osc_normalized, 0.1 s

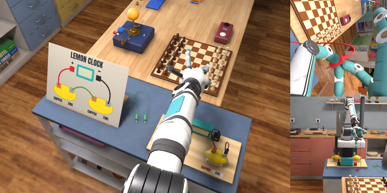R 705 68 296, 89 5 -46, 21 -93 30, 9, tips 0 -12 132, 90 -29 145, 7 10 133, -7 11 133, -89 -29 145. Base. Camera 12 -24 1008, 55 26 -79, 42 -91 0

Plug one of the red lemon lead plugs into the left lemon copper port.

[-0.013, 0.027, 0.079, 0.099, -0.125, -0.112, 1.00, 0.000, 0.000, 0.000, 0.000, 0.000, 0.000, 0.000, 0.000, 0.000, 0.000, 0.000, 0.000, 0.000, 0.000, 0.000, 0.000, 0.000, 0.000]
